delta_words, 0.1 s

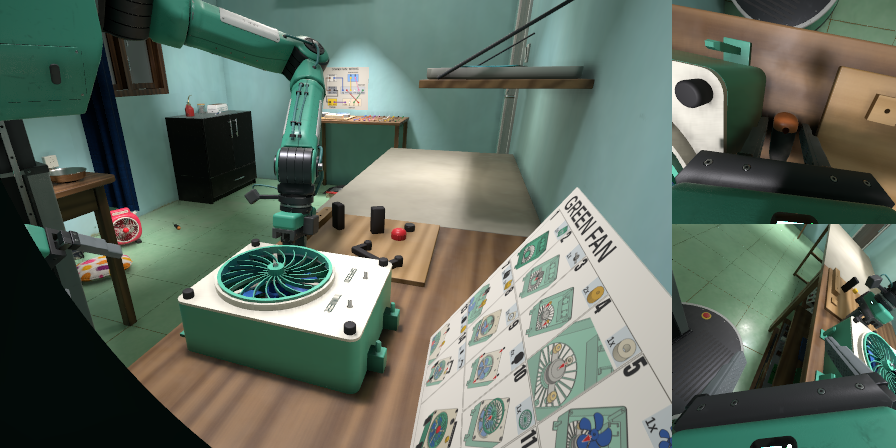R -398 290 523, 36 57 74, 79 -61 9, 110. L -89 371 687, -6 99 -15, 32 16 93, 44. Base. Camera 1153, 0 37 93, 100 1 0

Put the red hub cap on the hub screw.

R right 0 L right 3 up 18 away 3 ccw 1 open 10 B500500500
